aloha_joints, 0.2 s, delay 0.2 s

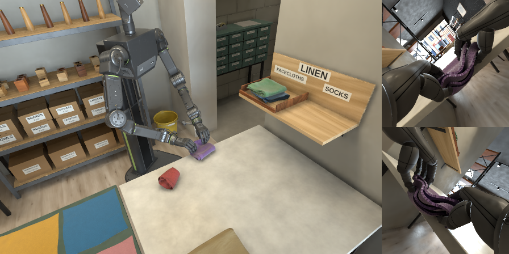R joints 14 36 -67 80 -72 -48 127, 491 -192 17, 64 4 -77, 77 -1 64, 13, tips 13 29 103, 18 54 105, 3 54 105, -11 51 103, -23 51 92. L joints 23 3 -56 57 -2 -5 27, 513 -110 19, 33 -35 -88, -65 59 -48, 8, tips 14 -32 103, 17 -52 105, 3 -52 104, -11 -48 102, -23 -50 92. Torso joints 830. Base. Camera 965 -1079 907, -38 72 -58, 90 42 -8
[0.407, 0.046, -0.985, 0.997, -0.043, -0.079, 0.476, 0.10, 0.014, -0.032, 0.103, 0.017, -0.052, 0.105, 0.003, -0.052, 0.104, -0.011, -0.048, 0.102, -0.023, -0.050, 0.092, 0.238, 0.633, -1.165, 1.391, -1.253, -0.842, 2.221, 0.16, 0.013, 0.029, 0.103, 0.018, 0.054, 0.105, 0.003, 0.054, 0.105, -0.011, 0.051, 0.103, -0.023, 0.051, 0.092, 0.830, 0.000, 0.000, 0.000]

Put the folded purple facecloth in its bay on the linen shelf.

[0.415, 0.055, -0.994, 1.021, -0.034, -0.101, 0.481, 0.00, 0.014, -0.038, 0.101, 0.017, -0.047, 0.104, 0.003, -0.050, 0.104, -0.011, -0.048, 0.102, -0.023, -0.050, 0.092, 0.243, 0.650, -1.160, 1.416, -1.234, -0.825, 2.209, 0.00, 0.013, 0.038, 0.101, 0.018, 0.047, 0.103, 0.003, 0.051, 0.104, -0.011, 0.048, 0.103, -0.023, 0.051, 0.092, 0.830, 0.000, 0.000, 0.000]
